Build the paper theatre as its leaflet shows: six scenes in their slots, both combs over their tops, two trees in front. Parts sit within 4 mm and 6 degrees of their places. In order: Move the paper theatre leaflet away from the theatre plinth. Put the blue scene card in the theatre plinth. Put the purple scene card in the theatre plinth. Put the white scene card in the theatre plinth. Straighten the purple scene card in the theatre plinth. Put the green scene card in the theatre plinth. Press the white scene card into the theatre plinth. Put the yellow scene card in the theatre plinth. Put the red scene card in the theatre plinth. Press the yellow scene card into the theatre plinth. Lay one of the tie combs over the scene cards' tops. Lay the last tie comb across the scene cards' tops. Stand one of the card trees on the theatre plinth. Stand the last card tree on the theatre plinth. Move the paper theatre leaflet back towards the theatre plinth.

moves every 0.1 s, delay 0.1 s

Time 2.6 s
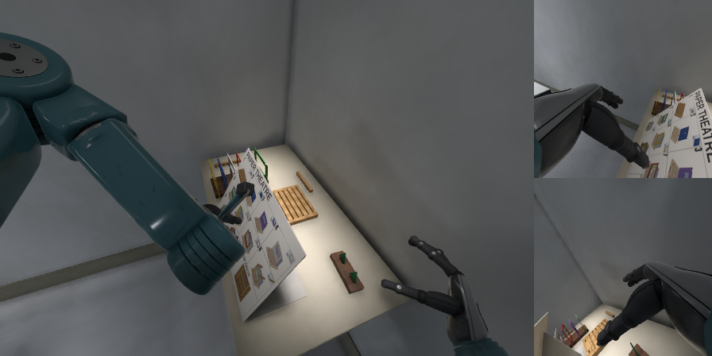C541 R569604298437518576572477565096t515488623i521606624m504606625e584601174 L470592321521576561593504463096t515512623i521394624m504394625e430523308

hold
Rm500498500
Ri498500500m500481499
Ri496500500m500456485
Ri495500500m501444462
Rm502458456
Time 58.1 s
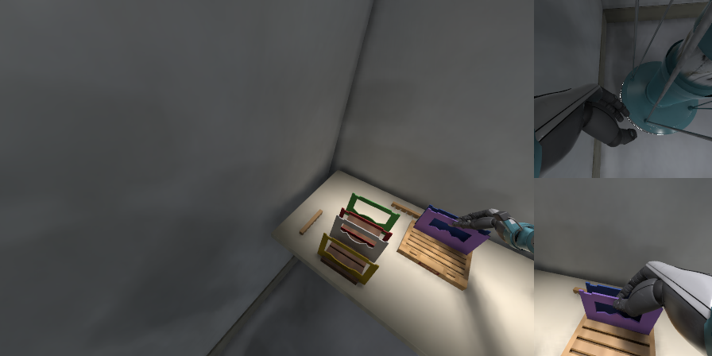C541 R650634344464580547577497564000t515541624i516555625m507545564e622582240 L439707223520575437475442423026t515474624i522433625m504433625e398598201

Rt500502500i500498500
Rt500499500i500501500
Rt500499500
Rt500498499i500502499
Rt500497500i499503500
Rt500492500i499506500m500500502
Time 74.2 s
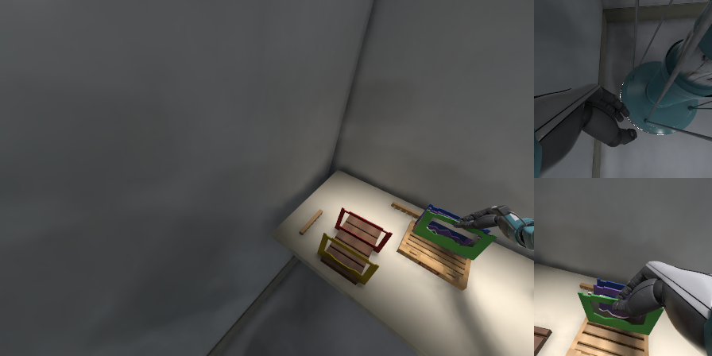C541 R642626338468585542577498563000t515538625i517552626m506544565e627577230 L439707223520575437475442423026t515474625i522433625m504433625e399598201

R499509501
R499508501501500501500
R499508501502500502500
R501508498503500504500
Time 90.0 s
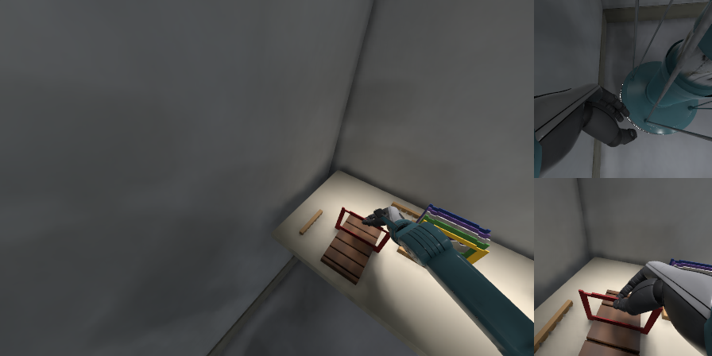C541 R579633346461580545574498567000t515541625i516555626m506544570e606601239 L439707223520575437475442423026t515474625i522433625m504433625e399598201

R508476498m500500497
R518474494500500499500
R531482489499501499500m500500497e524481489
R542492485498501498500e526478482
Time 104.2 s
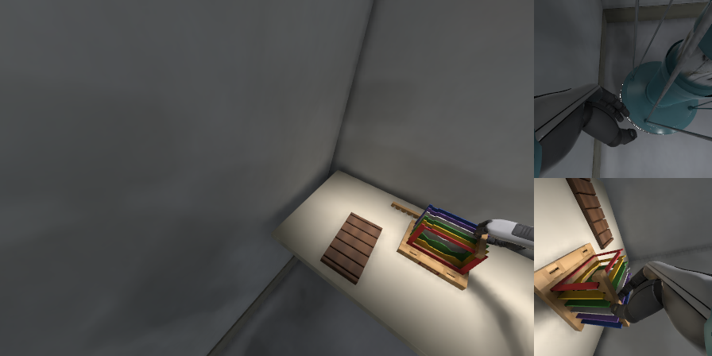C541 R655630329529586542427492568003t515532624i516557626m507544566e631565235 L439707223520575437475442423026t515474625i522433625m504433625e399598202

hold
hold
hold
Rt501504499i500496498m500500499
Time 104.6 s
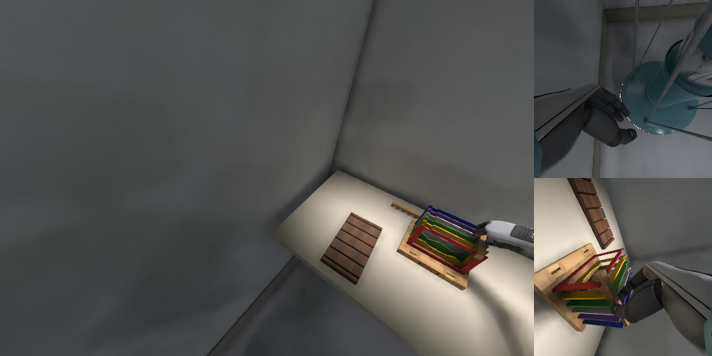C541 R655631329529586542427492568003t515532624i516557626m507544566e631565235 L439707223520575437475442423026t515474625i522433625m504433625e399598202

Rt500501500i500499500
Rt500499500i500501500m500500501
Rt500499500i500501500m500500501
Rt500498500i500502500
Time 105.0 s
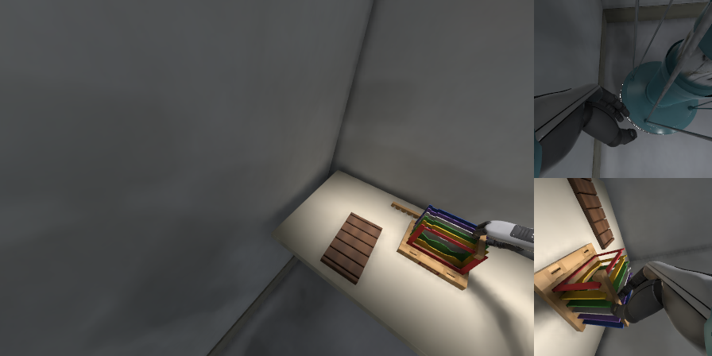C541 R655631329529586542427492568005t515531624i516558626m507544566e631565235 L439707223520575437475442423026t515474625i522433625m504433625e399598202

Rt500497500i500503500
Rt500494500i499508500m500500501
Rt500495500i499508500m500499503
Rt500498500m500499505
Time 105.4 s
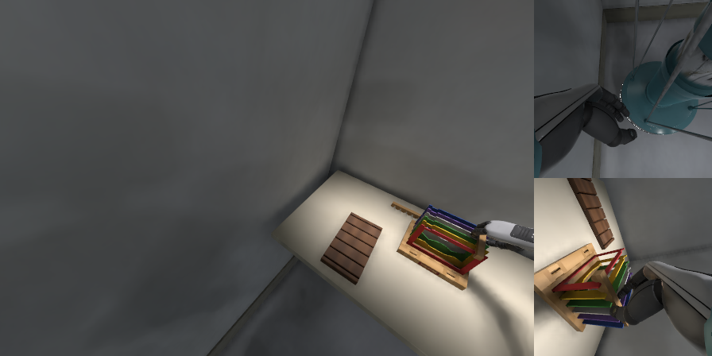C541 R655631329529586542427492568012t515527624i516563626m507544567e631565235 L439707223520575437475442423026t515474624i522433625m504433625e399598202

Rm500500505
Rm500500505
Rm500500502
Rm500500502
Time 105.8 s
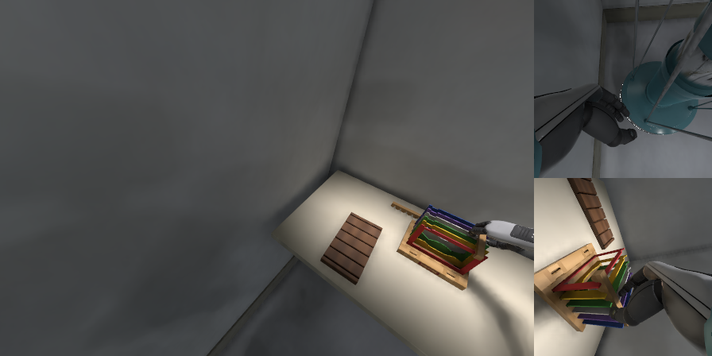C541 R655631329529586542427492568015t515526624i515568626m507543573e631565235 L439707223520575437475442423026t515474625i522433625m504433625e399598202

hold
R500498500
R500493500
R500487499
R500478499
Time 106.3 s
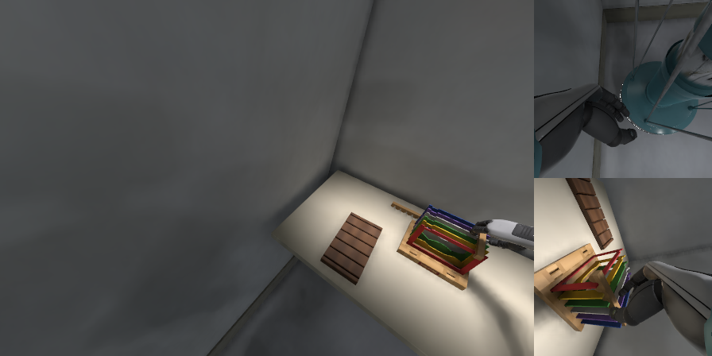C541 R655628328529586542427492568015t515526624i515568626m507543574e631564234 L439707223520575437475442423026t515474624i522433625m504433625e399598202

R499469496
R495461488501504501500
R491456479502509503500
R489453474503511504500
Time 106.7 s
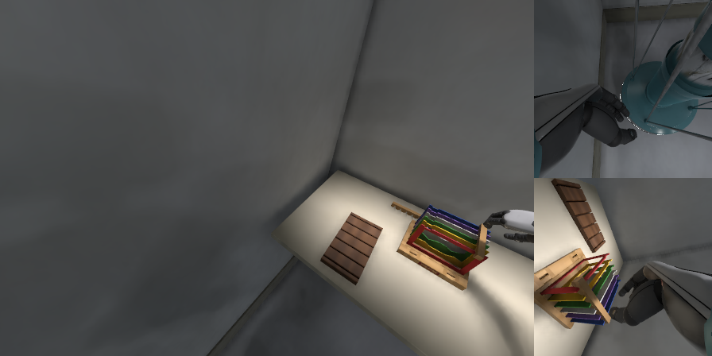C541 R653613323531586541432490573015t515526624i515568626m507543574e634553223 L439707223520575437475442423026t515474625i522433625m504433625e399598202

R489453473503511504500
R488453472502511504500
R488453472502511504500e494472461
R488453472503512505500e490471461
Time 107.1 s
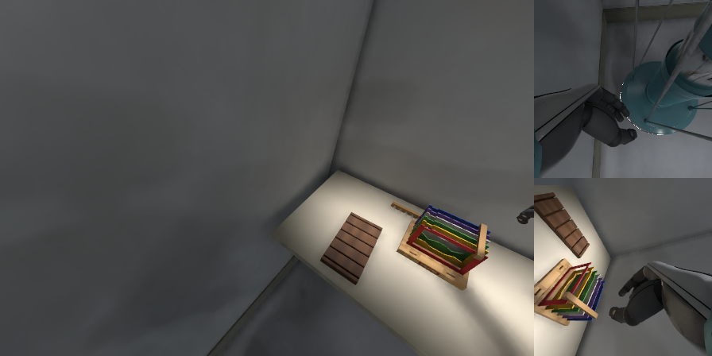C541 R648592312533586539446484582015t515526624i515568626m507543574e634539206 L439707223520575437475442423026t515474625i522433625m504433625e399598202

R489458475502513505500e488470466
R492472483498514505500e491475482
R495487493494515505500
R499502503490514505500
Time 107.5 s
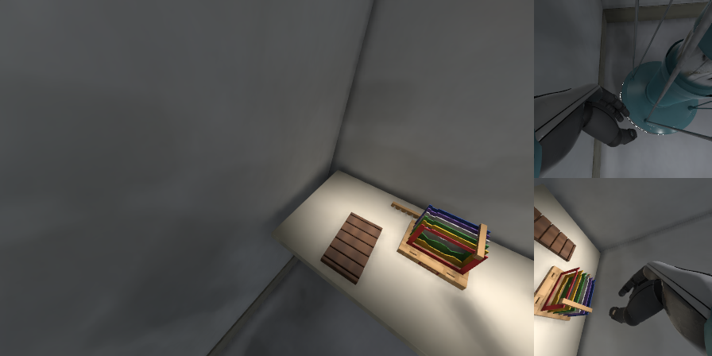C541 R645580304535588532462482591015t515526624i515568626m507543574e630530197 L439707223520575437475442423026t515474625i522433625m504433625e399598202

R502513509487513504500
R503521513486513504500
R504524514486513504500
R504522513488510503500
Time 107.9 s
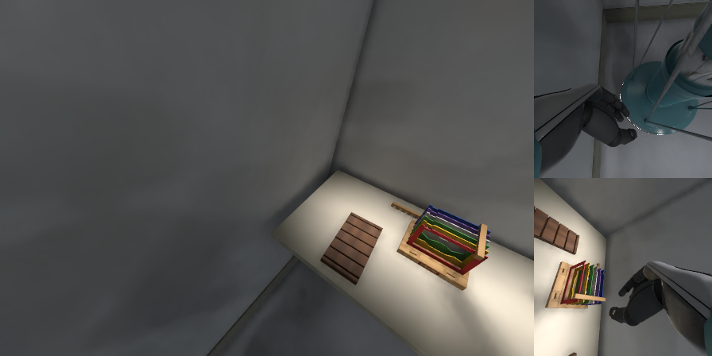C541 R645586307533594509481498598015t515526624i515568626m507543574e633534206 L439707223520575437475442423026t515474624i522433625m504433625e399598202

R502517510492507502500
R501509505496504500500
R500502501
hold
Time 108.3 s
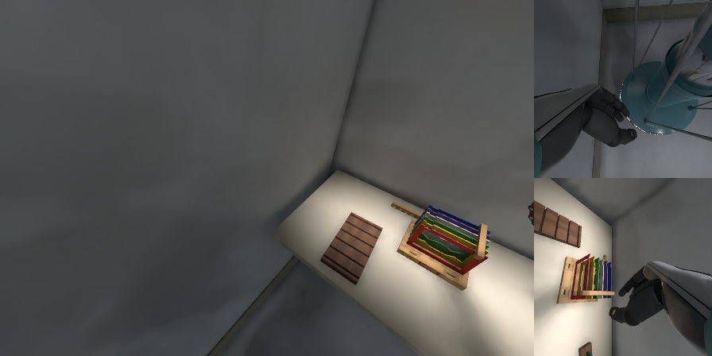C541 R646592309531595496490508599015t515526624i515568626m507543574e635545216 L439707223520575437475442423026t515474625i522433625m504433625e399598201

hold
B501499500
B507495499
B518488498
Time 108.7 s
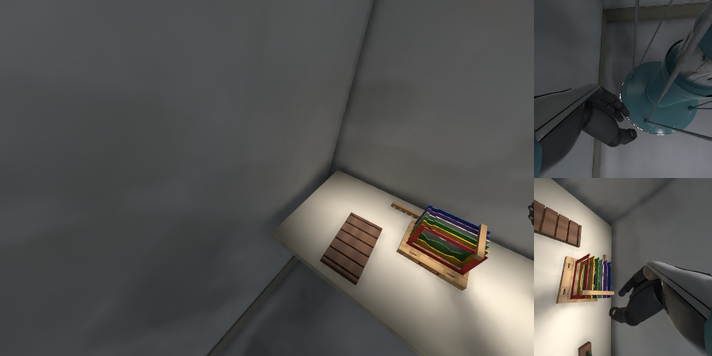C541 R646592310532595496490507599015t515526624i515568626m507543574e635545216 L439707223520575437475442423026t515474625i522433625m504433625e399598202

B531481496
B541475495
B547471494
B549469494
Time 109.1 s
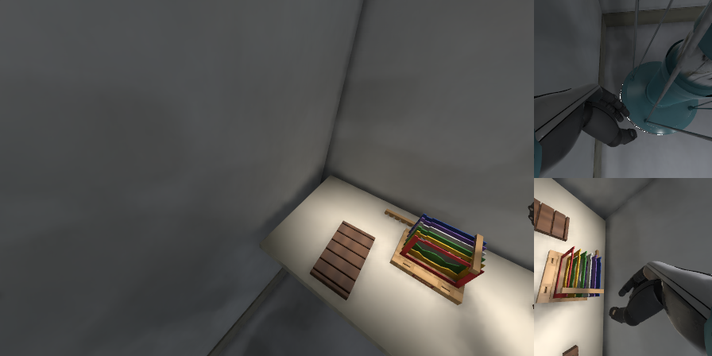C541 R646592309532595496490508599015t515526624i515568626m507543574e633545214 L439707223520575437475442423026t515474625i522433625m504433625e397598199

B549469494
B546471494
B539476495
B529482496
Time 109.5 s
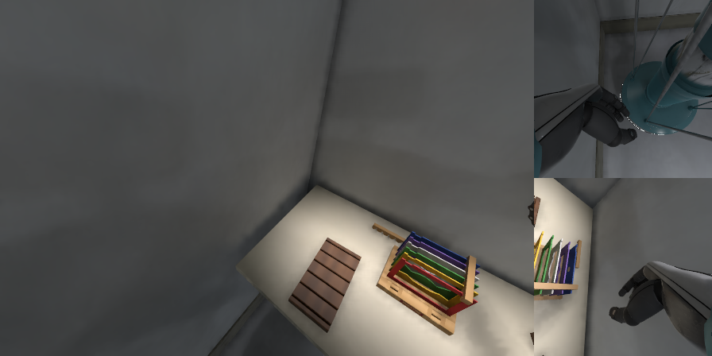C541 R646592309531595496490508599015t515526624i515568626m507543574e633545214 L439707223519575437475442423026t515474624i522433625m504433625e396598199

B518489498
B507496499
R499499498500500500500
hold
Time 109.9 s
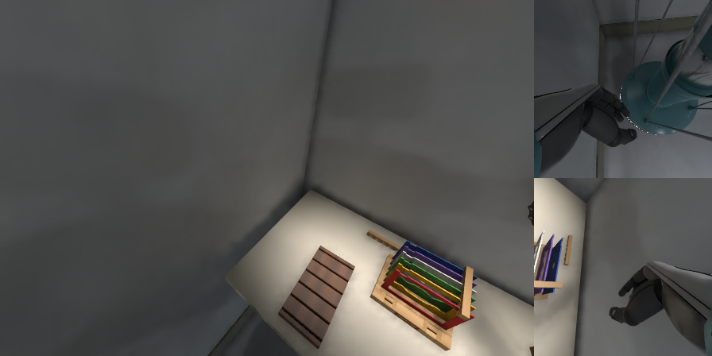C541 R646592309531595496490508599015t515526624i515568626m507543574e635545216 L439707223519575437475442423026t515474625i522433625m504433625e398598201

hold
R501501501
hold
hold
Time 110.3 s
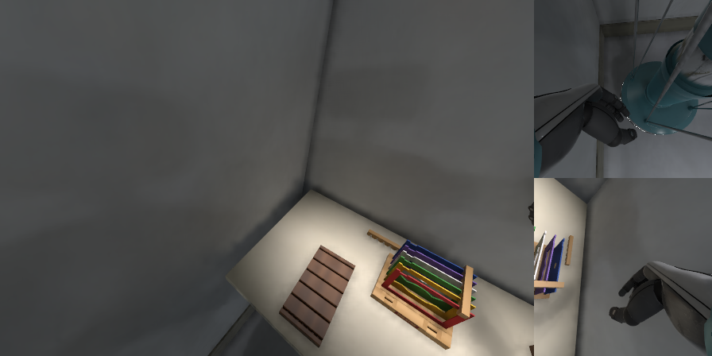C541 R646592309531595496490508599015t515526624i515568626m507543574e635545216 L439707223520575437475442423026t515474624i522433625m504433625e398598201

hold
hold
R491506508501505499500
R480513517501509498500
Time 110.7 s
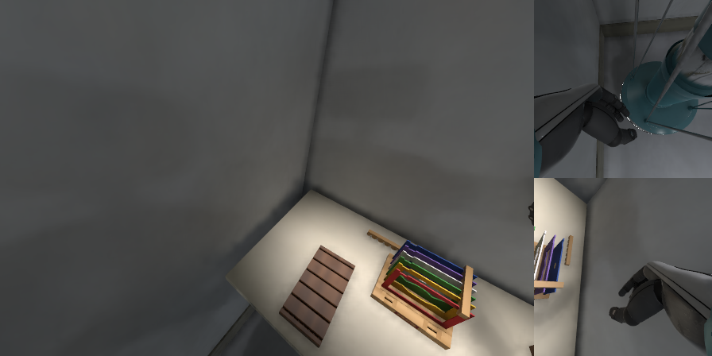C541 R645593310532595495493507599015t515526624i515568626m507543574e635547217 L439707223520575437475442423026t515474624i522433625m504433625e398598202

R470520526501514498500
R465523532502517497500
R462524534502518496500
R461524534502519496500
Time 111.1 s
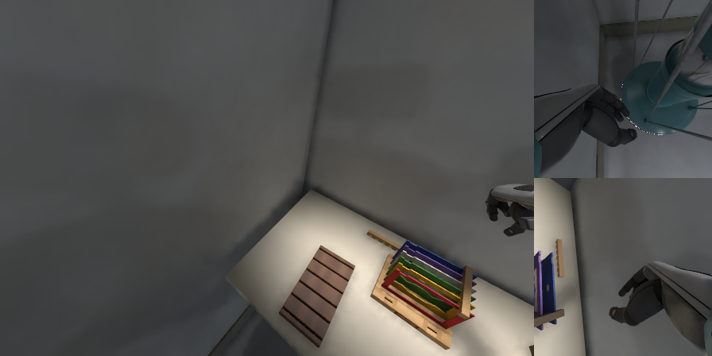C541 R633601321533594491512506599015t515526624i515568626m507543574e633558229 L439707223520575437475442423026t515474625i522433625m504433625e398598202

R461524534503519496500
R461524535503519496500
R462525533502519496500
R464526531502518496500
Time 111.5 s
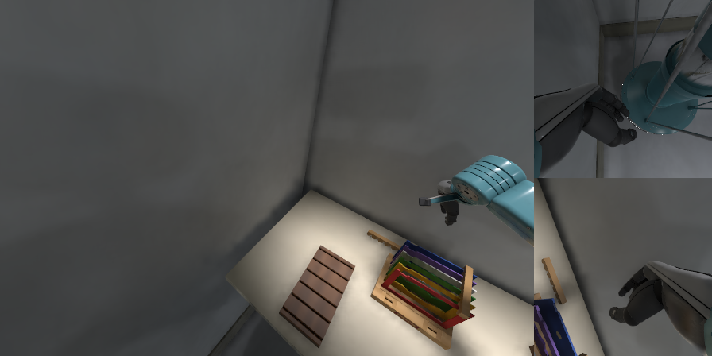C541 R617611335534593484540501592015t515526624i515568626m507543574e622574251 L439707223519575437475442423026t515474625i522433625m504433625e399598202

R469529526502517497500
R476533521502515497500e464512529
R485543514501511498500
R493551508501506498500
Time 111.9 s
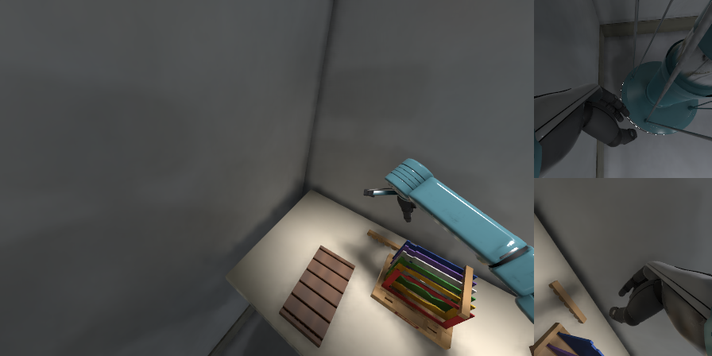C541 R605624345534592478561497579015t515526624i515568626m507543574e605582267 L439707223520575437475442423026t515474624i522433625m504433625e399598202

R498556501501504499500
R502555497501504499500
R505545496
R505533496501501500500
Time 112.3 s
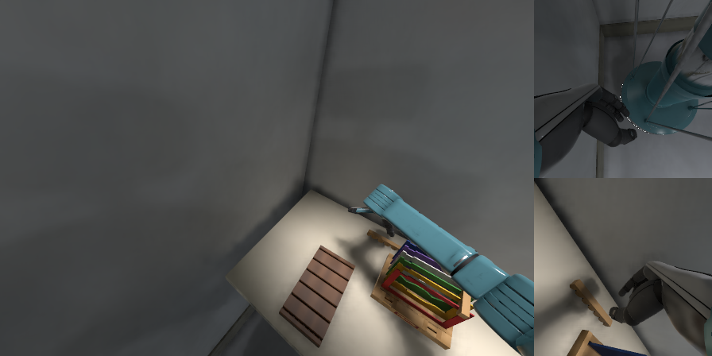C541 R604646346534591476566495575015t515526624i515568626m507543574e595589270 L439707223520575437475442423026t515474625i522433625m504433625e399598202

R503518497
hold
hold
hold
hold
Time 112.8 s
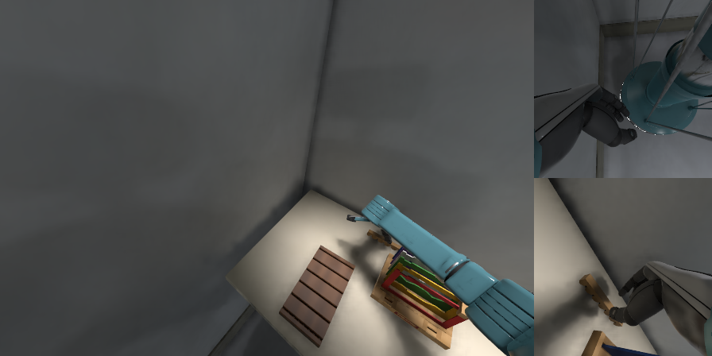C541 R606653345533591477567495574015t515526624i515568626m507543574e592592269 L439707223520575437475442423026t515474625i522433625m504433625e399598202

R500509499t500504501i500494500
R500516499499500500500
R500516499t500504500i500494499
R500510500t500505500i501493500
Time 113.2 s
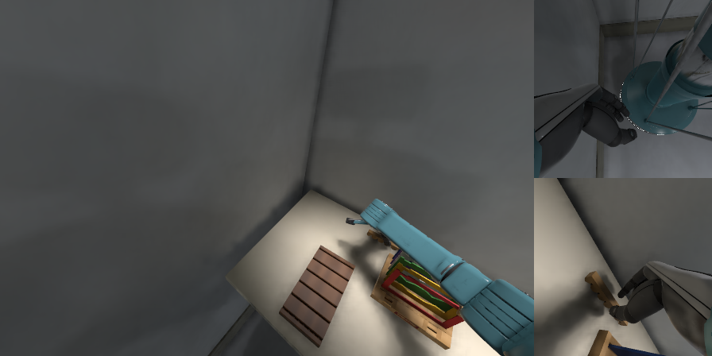C541 R606657344533591476567495574009t515529625i515563626m507543574e591593269 L439707223520575437475442423026t515474625i522433625m504433625e399598202

R500505500t500506500
R500502500i501495500
Rt500501499i500497499
Rt501505498i501494498m500500499
Rt501507497i501492497m500500497
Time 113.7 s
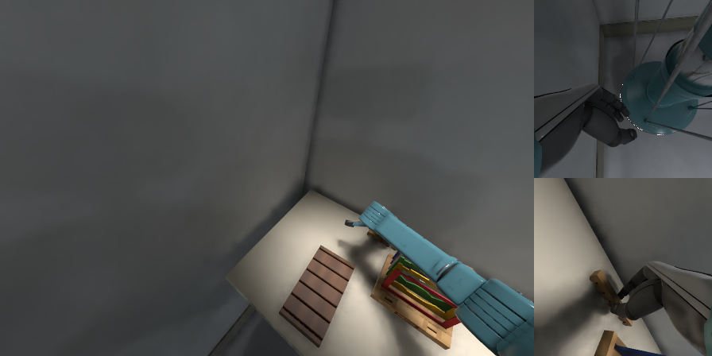C541 R606659345533591476567495575003t515532625i516559626m507543574e589593269 L439707223520575437475442423026t515474625i522433625m504433625e399598202

hold
Rm500500497
R500498500m500500497
R500487500m500500497
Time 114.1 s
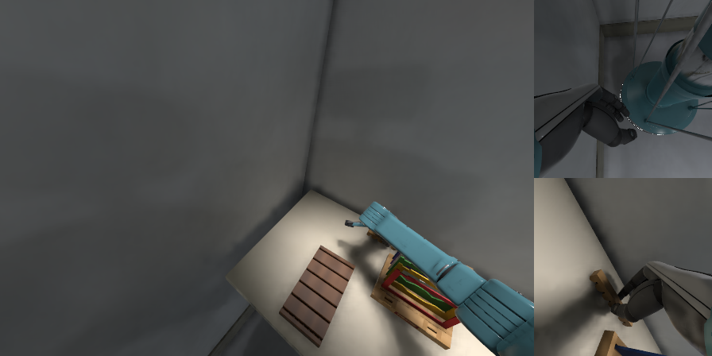C541 R606659344533591476567495575003t515533624i516557625m507544571e589593269 L439707223520575437475442423026t515474624i522433625m504433625e399598202

R500477499500498500500e516493496
R499474498500492500500m500500497
R499477496500485500500
R498478494500482500500
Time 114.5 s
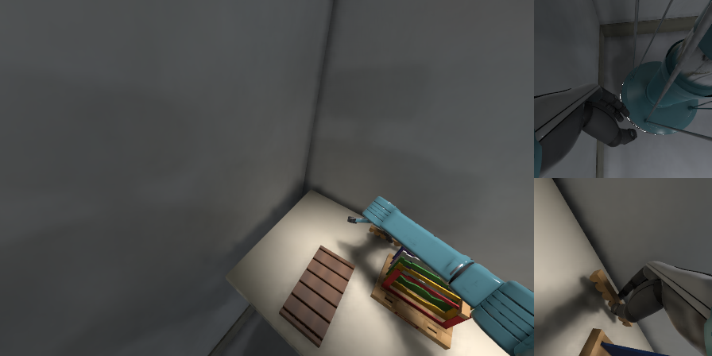C541 R605651344535591478563495578003t515533624i516557625m507544568e595591267 L439707223520575437475442423026t515474624i522433625m504433625e399598202

R498476494500481500500m500501498
R498475494499481500500
R498475494499482500500
R498475494500482501500
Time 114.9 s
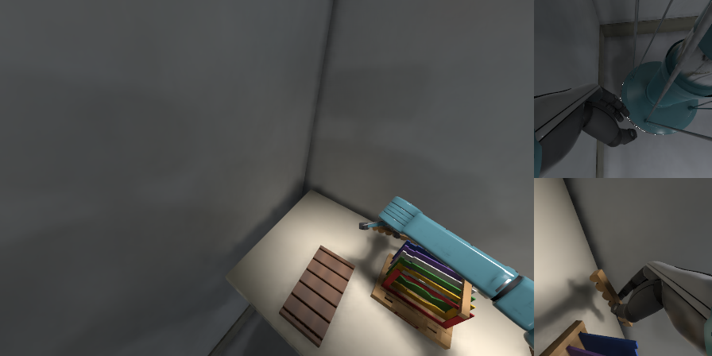C541 R605640342540591490536495593003t515533624i516557625m507545565e610587257 L439707223520575437475442423026t515474624i522433625m504433625e399598202

R499475494500481501500
R499475494500481500500
R499475494500482500500
R498477493500482500500
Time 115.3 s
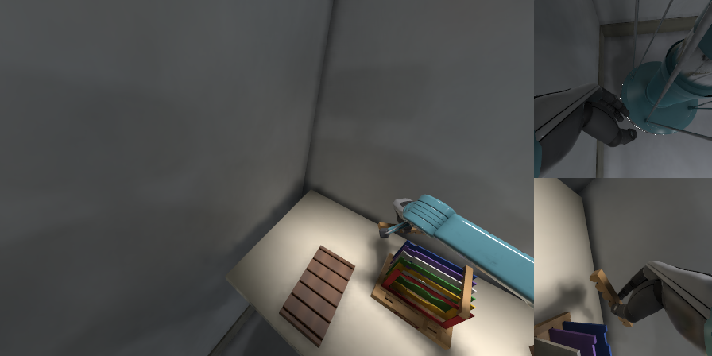C541 R604629340541591501509495599003t515533624i516557625m507545565e619580250 L439707223520575437475442423026t515474625i522433625m504433625e399598202

R498480492500481500500
R498484491499481501500
R498487490499481501500e516479483
R496489486500481500500
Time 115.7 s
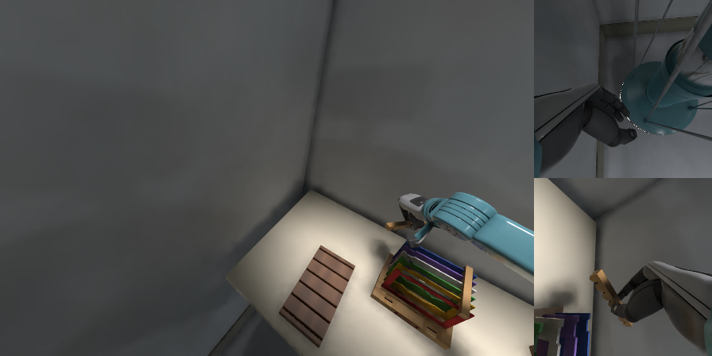C541 R603621337539591512481495598003t515533624i516557625m507545565e626573243 L439707223520575437475442423026t515474624i522433625m504433625e399598202

R494492481500482500500
R494496478500482501500
R494500478500481501500
R493504476499481500500
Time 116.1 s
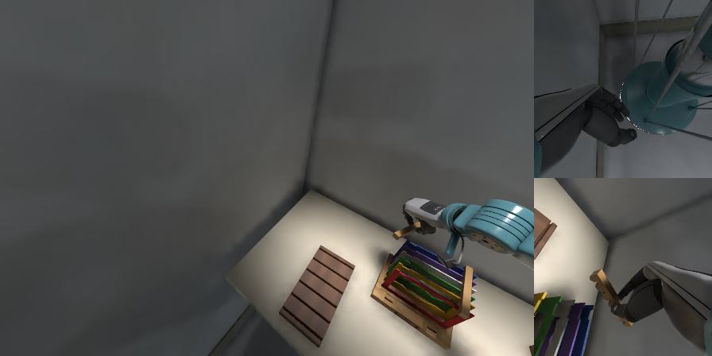C541 R601618330535591522458495591003t515533624i516557625m507545565e630567236 L439707223520575437475442423026t515474624i522433625m504433625e399598202

R493506476499481500500
R493507477499481500500
R494508479500483501500
R495511484500488501500
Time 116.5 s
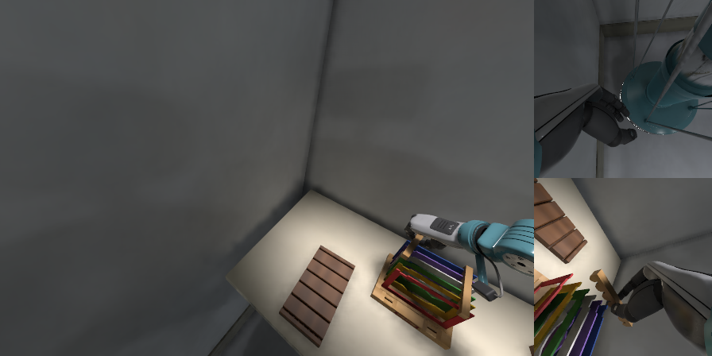C541 R597620320528591530435496575003t515533624i516557625m507545565e633560227 L439707223520575437475442423026t515474624i522433625m504433625e399598202

R497514489500493500500
R498511494
hold
R500500500
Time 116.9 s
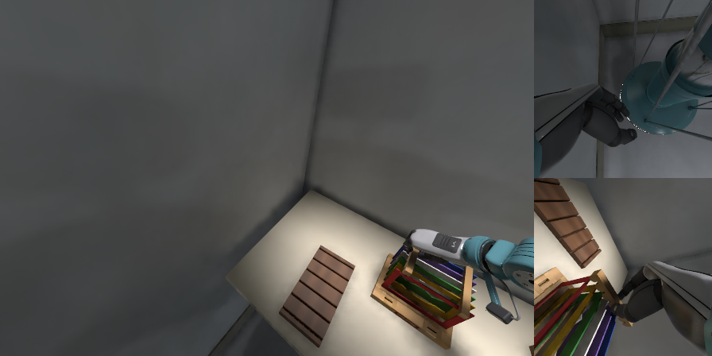C541 R596625315524591534426495567003t515533624i516557625m507545565e634558224 L439707223520575437475442423026t515474625i522433625m504433625e399598202

hold
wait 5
R499500500
hold
hold
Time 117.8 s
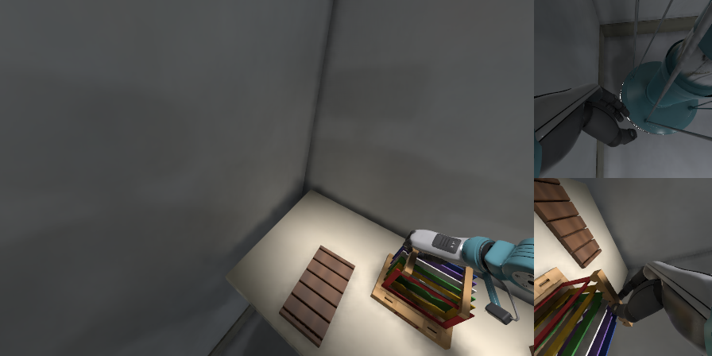C541 R595625315524591533426495567003t515533624i516557625m507545565e634559224 L439707223520575437475442423026t515474625i522433625m504433625e399598202

hold
R499504501500499500500
R499507501500498500500
R499508501
R500508500
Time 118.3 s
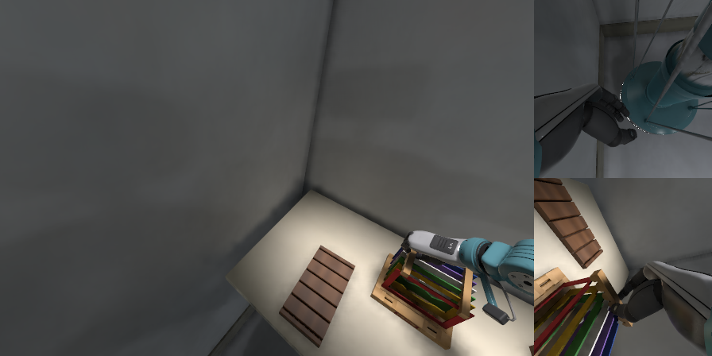C541 R595627316523591534425495566003t515533624i516557625m507545565e633559224 L439707223520575437475442423026t515474624i522433625m504433625e399598202

R500507500
R500506500
R500505500
R500505500
